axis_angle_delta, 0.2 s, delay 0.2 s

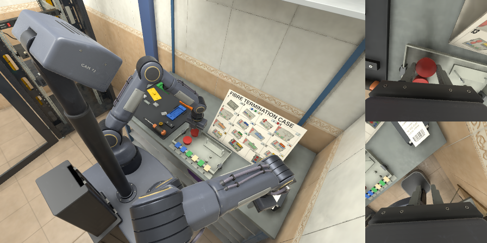R 242 -400 251, 0 0 -100, -50 -86 0, 26. L 468 25 45, 0 0 -100, 20 -98 0, 52. Base. Camera -74 -364 902, 48 44 -76, 69 -72 2

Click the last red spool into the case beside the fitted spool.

right position: 0.0 0.0 0.0
left position: 0.0 0.0 -1.0; gripper: 4.3
base: 0.0 0.0 0.0
